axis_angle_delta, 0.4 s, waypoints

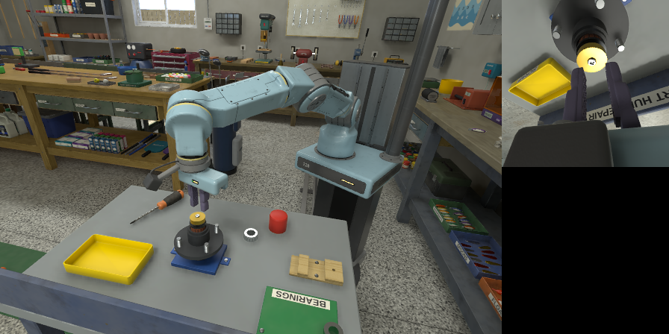R 762 41 160, 0 0 -100, -21 98 0, 20. Camera 1024 470 505, -63 -63 -46, -72 70 3

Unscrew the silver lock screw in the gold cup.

position: 0.5 -0.2 -1.0; rotation: -0.01 -0.09 -1.00 6.0
